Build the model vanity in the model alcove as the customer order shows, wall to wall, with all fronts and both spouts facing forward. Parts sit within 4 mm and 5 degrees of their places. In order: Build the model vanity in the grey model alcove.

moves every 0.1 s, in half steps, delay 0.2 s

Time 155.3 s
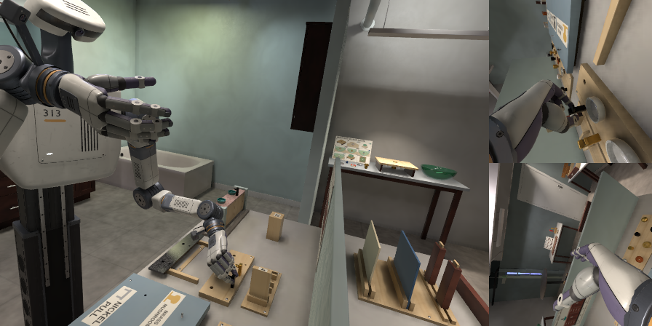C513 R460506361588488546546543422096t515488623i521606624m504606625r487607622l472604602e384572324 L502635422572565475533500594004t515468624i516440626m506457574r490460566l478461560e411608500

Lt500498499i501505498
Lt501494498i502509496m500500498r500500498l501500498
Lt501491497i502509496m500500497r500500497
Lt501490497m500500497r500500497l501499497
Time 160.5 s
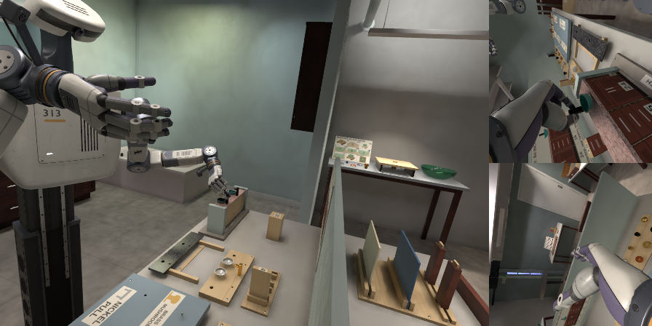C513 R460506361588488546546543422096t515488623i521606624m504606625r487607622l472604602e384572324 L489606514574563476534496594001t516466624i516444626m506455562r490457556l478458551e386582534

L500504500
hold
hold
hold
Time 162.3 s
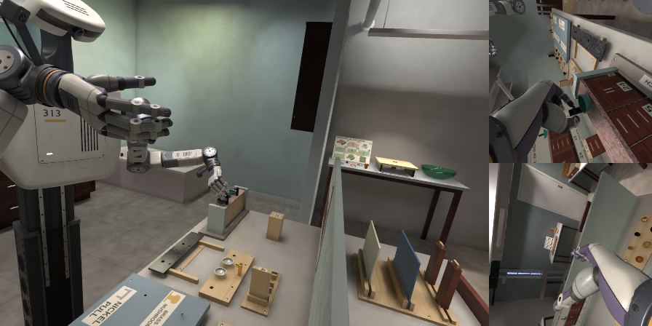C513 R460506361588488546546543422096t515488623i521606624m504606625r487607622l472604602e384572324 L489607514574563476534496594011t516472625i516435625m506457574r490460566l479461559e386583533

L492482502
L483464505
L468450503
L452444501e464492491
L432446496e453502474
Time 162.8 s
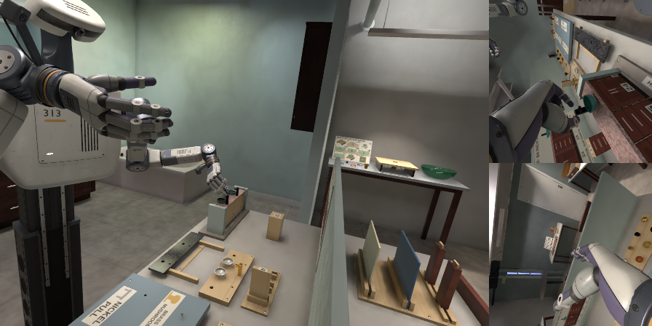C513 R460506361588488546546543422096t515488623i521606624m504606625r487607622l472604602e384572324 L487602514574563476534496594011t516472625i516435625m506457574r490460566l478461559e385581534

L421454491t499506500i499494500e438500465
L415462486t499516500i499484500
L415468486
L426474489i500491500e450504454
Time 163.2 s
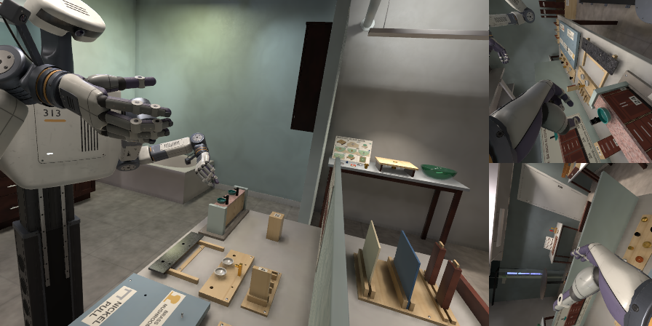C513 R460506361588488546546543422096t515488623i521606624m504606625r487607622l472604602e384572324 L470590513574563477534495594021t515478625i515427625m506457574r490460566l478461559e371579528

L442480491e469514457
L469490494e485510475
hold
L500500500
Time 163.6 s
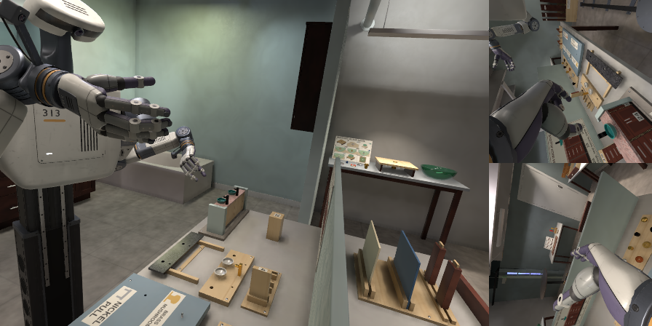C513 R460506361588488546546543422096t515488623i521606624m504606625r487607622l472604602e384572324 L458586511574563477534495594035t515487625i515419625m506457574r490460566l478461559e363580520

hold
L500500500
hold
hold
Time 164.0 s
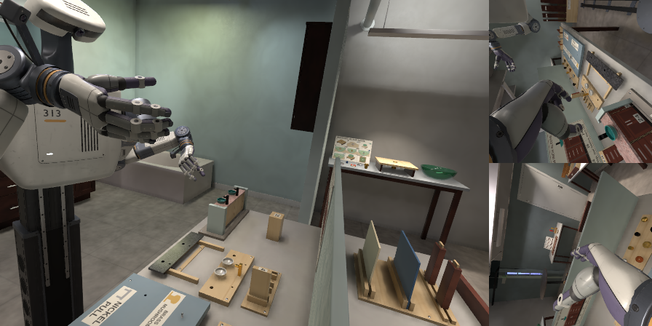C513 R460506361588488546546543422096t515488623i521606624m504606625r487607622l472604602e384572324 L457586511574563476534496594035t515488625i515419625m506457574r490460566l478461559e362580520

hold
hold
hold
hold
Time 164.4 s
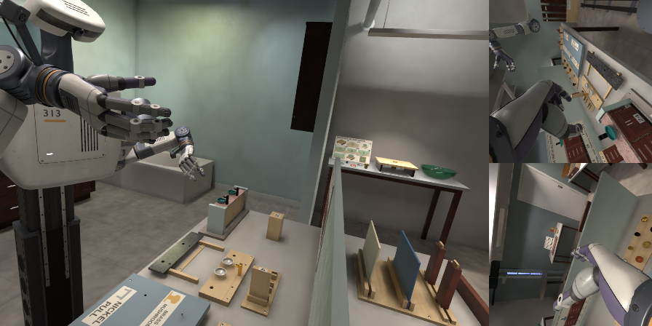C513 R460506361588488546546543422096t515488623i521606624m504606625r487607622l472604602e384572324 L457586511574563476534496594035t515488625i515419625m506457574r490460566l478461559e362580520

hold
hold
hold
hold
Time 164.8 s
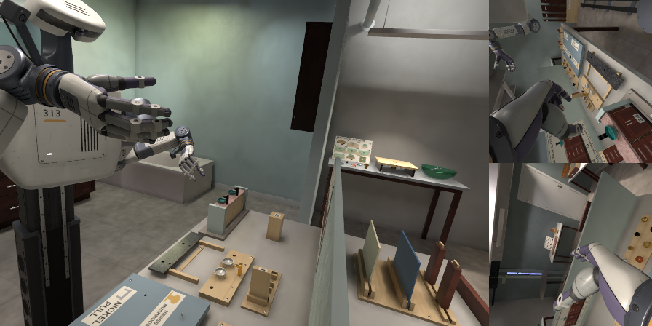C513 R460506361588488546546543422096t515488623i521606624m504606625r487607622l472604602e384572324 L457586511574563476534496594035t515488625i515419625m506457574r490460566l478461559e362580520

done
